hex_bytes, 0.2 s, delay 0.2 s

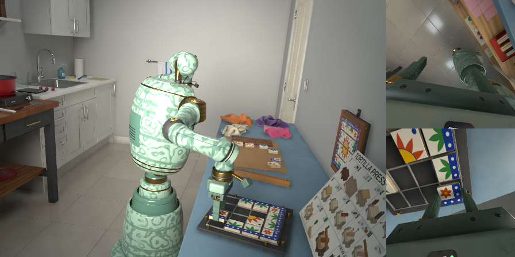R 119 518 888, 0 100 0, -38 1 -92, 49. L -22 403 2047, 0 100 0, 44 0 -90, 110. Base. Camera 569, 2 26 96, 100 -7 0

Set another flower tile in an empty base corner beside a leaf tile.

800800800800800800A51800800800800800800000800800800
